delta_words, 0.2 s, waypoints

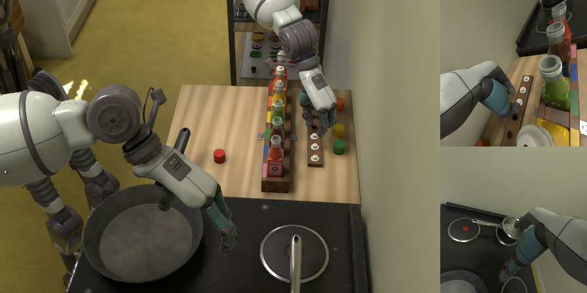R -85 760 571, 0 100 0, 83 0 -55, 119, tips 21 -14 152, 30 130 154, 6 130 155. L 211 1024 1082, 0 100 0, -56 0 83, 13, tips 21 -35 153, 23 -82 155, 8 -54 93. Base. Camera 1084, -4 71 70, 100 5 0

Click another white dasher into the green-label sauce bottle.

R right 1 near 1i500500500m500500500 L right 1 down 1 near 1t500501500i499500500m500500499 B500500500
